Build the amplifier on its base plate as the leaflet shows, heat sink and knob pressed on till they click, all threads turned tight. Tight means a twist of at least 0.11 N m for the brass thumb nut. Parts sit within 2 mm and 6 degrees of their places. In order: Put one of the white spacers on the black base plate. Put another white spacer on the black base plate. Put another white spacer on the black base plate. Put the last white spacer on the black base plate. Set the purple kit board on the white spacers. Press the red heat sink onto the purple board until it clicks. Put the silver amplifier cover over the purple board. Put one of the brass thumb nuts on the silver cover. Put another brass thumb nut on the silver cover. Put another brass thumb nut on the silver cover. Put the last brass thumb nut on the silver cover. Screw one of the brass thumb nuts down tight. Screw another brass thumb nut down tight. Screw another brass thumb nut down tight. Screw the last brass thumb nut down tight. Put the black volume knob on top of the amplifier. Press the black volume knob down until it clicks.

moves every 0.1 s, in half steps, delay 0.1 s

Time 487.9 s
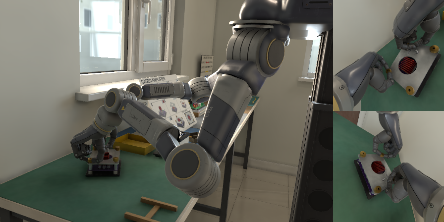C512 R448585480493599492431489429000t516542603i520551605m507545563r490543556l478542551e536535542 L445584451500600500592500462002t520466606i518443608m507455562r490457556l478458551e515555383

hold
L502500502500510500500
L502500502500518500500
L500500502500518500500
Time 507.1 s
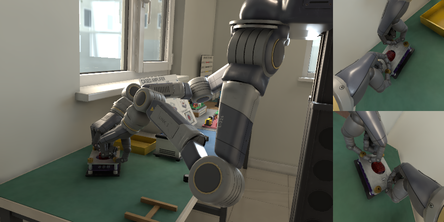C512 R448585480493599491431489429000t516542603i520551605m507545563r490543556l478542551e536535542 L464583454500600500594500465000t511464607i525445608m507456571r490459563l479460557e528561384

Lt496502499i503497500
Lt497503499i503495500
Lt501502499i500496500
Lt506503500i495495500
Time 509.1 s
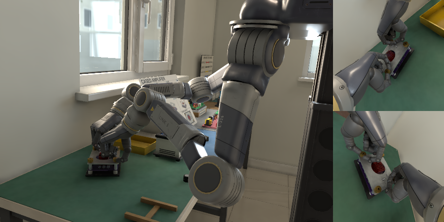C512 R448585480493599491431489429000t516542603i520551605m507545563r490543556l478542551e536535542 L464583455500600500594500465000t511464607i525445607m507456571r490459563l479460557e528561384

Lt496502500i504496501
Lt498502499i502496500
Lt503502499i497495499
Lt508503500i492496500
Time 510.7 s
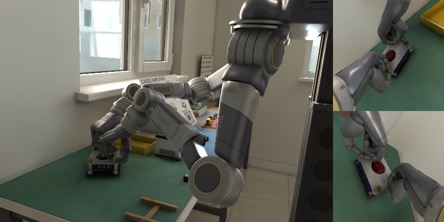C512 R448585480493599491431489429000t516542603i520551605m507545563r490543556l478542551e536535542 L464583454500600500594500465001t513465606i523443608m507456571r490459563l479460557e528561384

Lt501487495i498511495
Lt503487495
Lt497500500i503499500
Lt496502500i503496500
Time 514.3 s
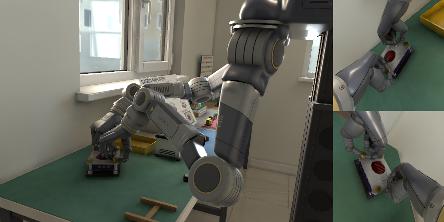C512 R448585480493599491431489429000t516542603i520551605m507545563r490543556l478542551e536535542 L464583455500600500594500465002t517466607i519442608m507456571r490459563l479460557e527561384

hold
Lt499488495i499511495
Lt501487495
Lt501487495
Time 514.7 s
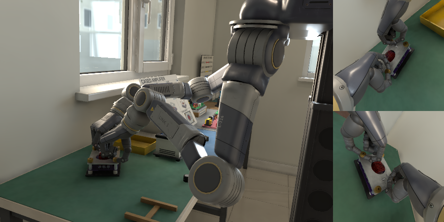C512 R448585480493599491431489429000t516542603i520551605m507545563r490543556l478542551e536535542 L464583455500600500594500465000t512465607i523443608m507456571r490459563l479460557e528561384

Li499511494
Lt496500500i505500500
Lt495502499i505496500
Lt498503499
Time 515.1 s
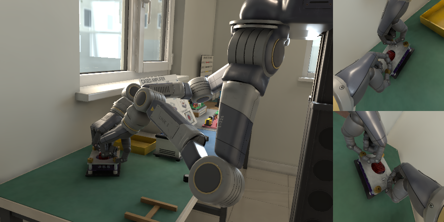C512 R448585480493599492431489429000t516542603i520551605m507545563r490543556l478542551e536535542 L464583454500600500594500465000t508465607i528444608m507456571r490459563l479460557e528561384

Lt503503499i499495500
Lt508503500i493495500
Lt510503500i490496500
Lt508501500i492498500
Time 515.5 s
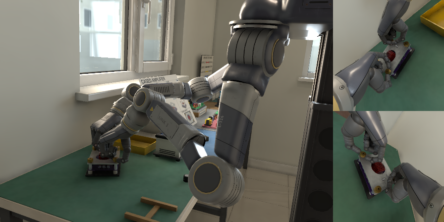C512 R448585480493599492431489429000t516542603i520551605m507545563r490543556l478542551e536535542 L464583454500600500594500465006t513468606i524439608m507456571r490459563l479460557e527561383

Lt505497499i497504499
Lt502491498i501511497
Lt501488496i502513496
Lt498489496i501512495
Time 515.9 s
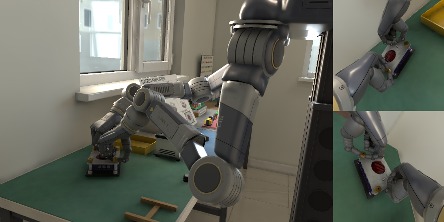C512 R448585480493599491431489429000t516542603i520551605m507545563r490543556l478542551e536535542 L464583454500600500594500465003t519466606i519441608m507456571r490459563l479460557e527561383

Li501511495
Lt498489495
Li503511494
Lt498488494
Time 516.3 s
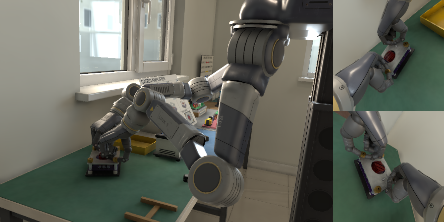C512 R448585480493599491431489429000t516542603i520551605m507545563r490543556l478542551e536535542 L464583455500600500594500465002t517466606i519442608m507456571r490459563l479460557e527561384

Li502512494
Lt499487495
hold
Li497510495
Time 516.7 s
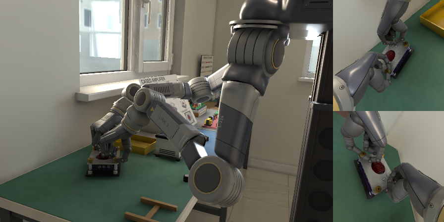C512 R448585480493599491431489429000t516542603i520551605m507545563r490543556l478542551e536535542 L464583455501600500594500465000t512464606i524445607m507456571r490459563l479460557e528561384

Lt498500500i503499501
Lt496502500i504496501
Lt496503500i503495501
Lt500502500i500495500
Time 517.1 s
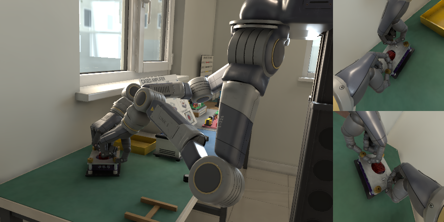C512 R448585480493599492431489429000t516542603i520551605m507545563r490543556l478542551e536535542 L464583454500600500594500465002t507466606i529442608m507456571r490459563l479460557e528561383

Lt506503500i495495500
Lt510503500i491496500
Lt510502500i491497500
Lt506499499i495501499
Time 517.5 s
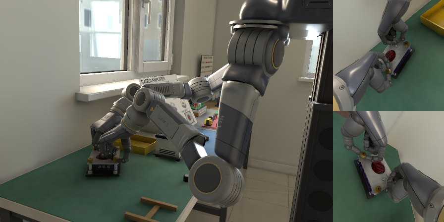C512 R448585480493599492431489429000t516542603i520551605m507545563r490543556l478542551e536535542 L464583454500600500594500465007t515469606i522438608m507456571r490459563l479460557e528561383

Lt503493497i499508497
Lt501489496i502513496
Lt498489496i502513495
hold
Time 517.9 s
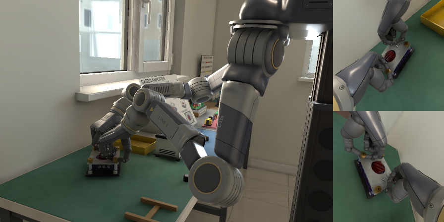C512 R448585480493599491431489429000t516542603i520551605m507545563r490543556l478542551e536535542 L464583454500600500594500465003t519466606i519442608m507456571r490459563l479460557e527561384

Lt498489496
hold
L498502498t499488494i503511494
Lt499488494
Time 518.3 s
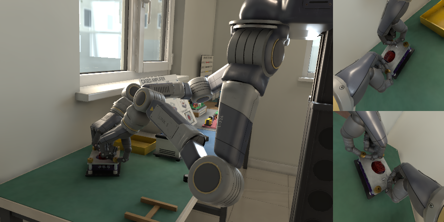C512 R448585480493599491431489429000t516542603i520551605m507545563r490543556l478542551e536535542 L464583455500600500594500465002t516466607i520442608m507456571r490459563l479460557e527561384

Lt499487495i502511495
Lt500487495i499511495
hold
Lt498499500i501499501
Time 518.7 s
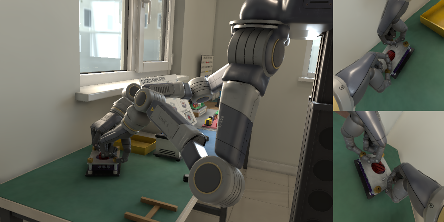C512 R448585480493599492431489429000t516542603i520551605m507545563r490543556l478542551e536535542 L464583454500600500594500465000t511464606i526447607m507456571r490459563l479460557e528561384

Lt496502500i502496501
Lt496503500i503495501
Lt498502499i501496500
Lt504502499i497495500
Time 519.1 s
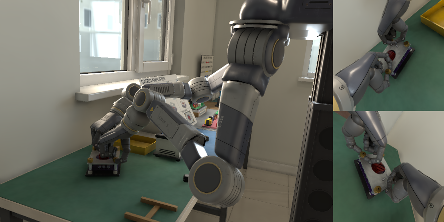C512 R448585480493599492431489429000t516542603i520551605m507545563r490543556l478542551e536535542 L464583454500600500594500465003t507466606i529441608m507456571r490459563l479460557e528561383

Lt509503500i493495500
Lt511503500i491497500
Lt508501500i493499500
Lt504495498i497505498
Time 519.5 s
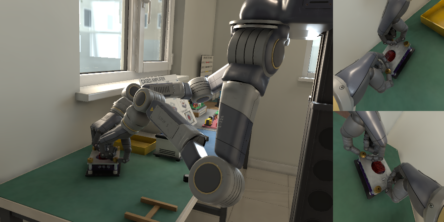C512 R448585480493599492431489429000t516542603i520551605m507545563r490543556l478542551e536535542 L464583454500600500594500465008t519469606i519438608m507456571r490459563l479460557e528561383

Lt501490497i501511496
Lt500488496i502513496
Lt498489496i502512495
hold
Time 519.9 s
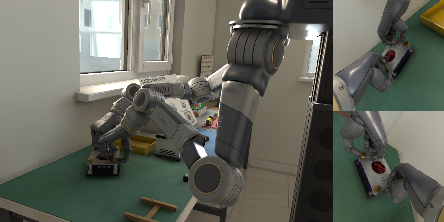C512 R448585480493599491431489429000t516542603i520551605m507545563r490543556l478542551e536535542 L464583454500600500594500465002t519466606i519442608m507456571r490459563l479460557e528561384

Lt498489495
Lt498489494
Lt498488494i501511494
hold
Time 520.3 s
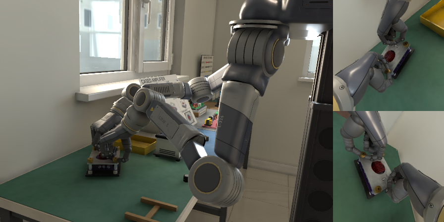C512 R448585480493599491431489429000t516542603i520551605m507545563r490543556l478542551e536535542 L464583455500600500594500465002t515465606i521442608m507456571r490459563l479460557e527561384

Lt500487495i501511495
Lt500487495i500511495
Li499511495
Lt496500500i503499500
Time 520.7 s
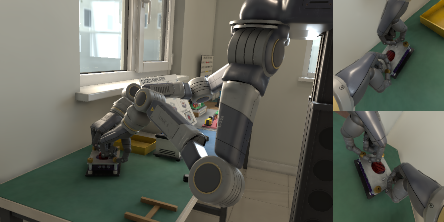C512 R448585480493599492431489429000t516542603i520551605m507545563r490543556l478542551e536535542 L464583455500600500594500465000t511464606i525446608m507456571r490459563l479460557e528561384

Lt496502500i504495501
Lt497503500
Lt501502499i499495500
Lt507503500i494496500
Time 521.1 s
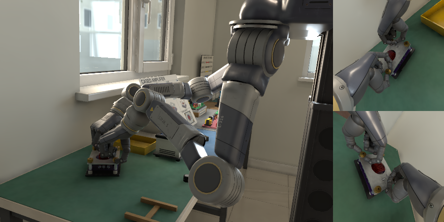C512 R448585480493599492431489429000t516542603i520551605m507545563r490543556l478542551e536535542 L464583454500600500594500465003t508466606i528441608m507456571r490459563l479460557e528561383

Lt510503500i490496500
Lt509502500i492498500
Lt505498499i496503499
Lt502492497i500509497
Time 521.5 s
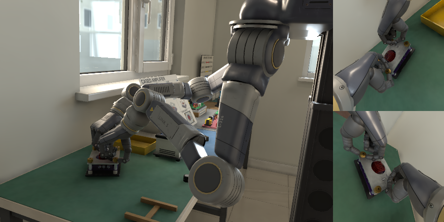C512 R448585480493599492431489429000t516542603i520551605m507545563r490543556l478542551e536535542 L464583454500600500594500465008t518469606i519438608m507456571r490459563l479460557e528561383

Lt501488496i502513496
Lt499489496i502512495
Lt498489496
hold
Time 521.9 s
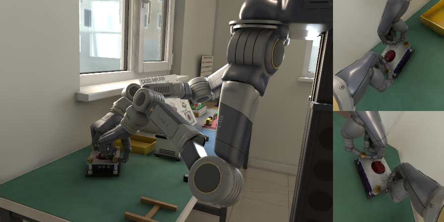C512 R448585480493599491431489429000t516542603i520551605m507545563r490543556l478542551e536535542 L464583454500600500594500465002t518466606i519442608m507456571r490459563l479460557e527561384

Lt498489495i502511494
Lt498488494
hold
Lt500488495i500511495
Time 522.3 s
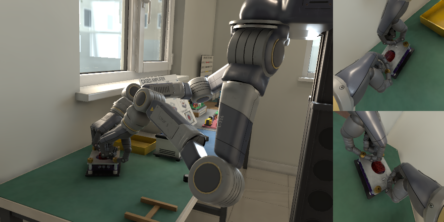C512 R448585480493599491431489429000t516542603i520551605m507545563r490543556l478542551e536535542 L464583455501600500594500465001t514465606i522443608m507456571r490459563l479460557e528561384

Lt501487495
Li499511495
Lt497499500i503500500
Lt496502499i504497500
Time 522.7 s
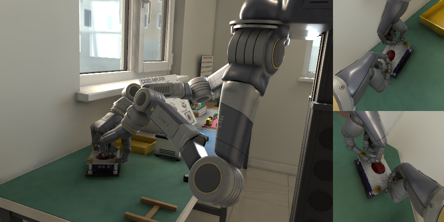C512 R448585480493599492431489429000t516542603i520551605m507545563r490543556l478542551e536535542 L464583454500600500594500465000t510464607i527446608m507456571r490459563l479460557e528561384

Lt496503499i503495500
Lt499502499i501496500
Lt505502500i496495500
Lt509503500i491496500
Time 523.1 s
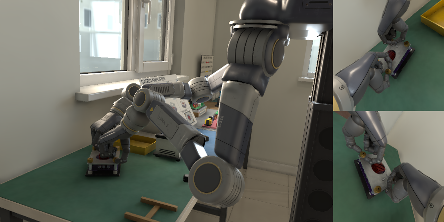C512 R448585480493599492431489429000t516542603i520551605m507545563r490543556l478542551e536535542 L464583454500600500594500465004t509467606i527440608m507456571r490459563l479460557e528561384

Lt510503500i490497500
Lt507500500i494500500
Lt503494498i498507498
Lt501489496i501512496
